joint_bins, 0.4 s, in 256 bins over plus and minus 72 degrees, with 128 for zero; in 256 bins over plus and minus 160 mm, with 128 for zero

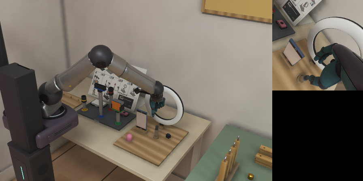R joints 71 51 33 86 17 40 -88, 488 -329 921, -1 0 -100, 91 41 -1, 41, tips 15 19 124, 24 75 125, 6 75 125, -10 40 66, -21 39 60. Torso joints 703. Base. Camera -679 -1016 1781, 72 50 -47, 58 -81 2

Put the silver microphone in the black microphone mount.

129 137 127 125 128 121 126 108 128 128 128 128 128 128 128 128 128 128 128 128 128 128 128 128 128 128 128
